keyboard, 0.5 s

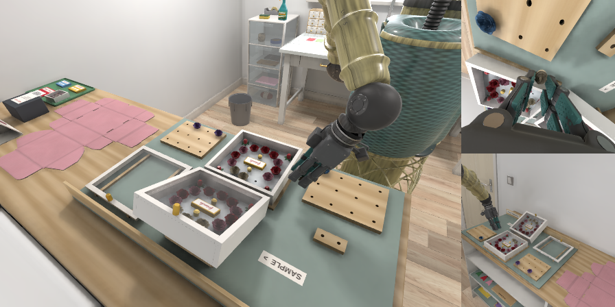R 165 432 430, -38 91 17, -41 0 -91, 22. Base. Camera 528, -2 64 77, 100 4 0

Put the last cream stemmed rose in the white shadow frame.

> a96 f4 w39 x2
